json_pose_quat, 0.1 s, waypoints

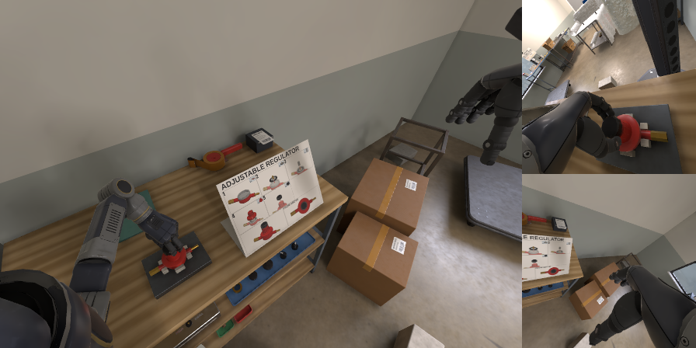R 481 -257 576, 0 0 -100, 100 0 0, 96, tips 15 -12 123, 21 106 124, 4 106 125, -13 107 122, -28 104 102. L 385 383 115, 0 0 -100, 18 98 0, 38, tips 16 -20 124, 24 -73 126, 6 -74 125, -11 -43 56, -22 -42 51. Base. Head 12 44. Camera 114 17 780, 70 15 -70, 21 -98 0
{"right": {"position": [0.481, -0.257, 0.576], "rotation": [0.001, -0.707, -0.707, 0.000], "gripper": 0.096, "thumb": [0.015, -0.012, 0.123], "index": [0.021, 0.106, 0.124], "middle": [0.004, 0.106, 0.125], "ring": [-0.013, 0.107, 0.122], "little": [-0.028, 0.104, 0.102]}, "left": {"position": [0.385, 0.383, 0.115], "rotation": [0.000, -0.088, -0.996, 0.002], "gripper": 0.038, "thumb": [0.016, -0.020, 0.124], "index": [0.024, -0.073, 0.126], "middle": [0.006, -0.074, 0.125], "ring": [-0.011, -0.043, 0.056], "little": [-0.022, -0.042, 0.051]}, "base": [0.000, 0.000, 0.000], "head": [0.211, 0.769]}

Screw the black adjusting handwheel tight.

{"right": {"position": [0.481, -0.257, 0.577]}, "left": {"position": [0.386, 0.384, 0.113], "rotation": [0.002, -0.086, -0.996, 0.002], "gripper": 0.045, "thumb": [0.016, -0.015, 0.124], "index": [0.024, -0.077, 0.126], "middle": [0.006, -0.079, 0.125], "ring": [-0.011, -0.043, 0.057], "little": [-0.022, -0.041, 0.051]}, "base": [0.000, 0.000, -0.001], "head": [0.205, 0.763]}
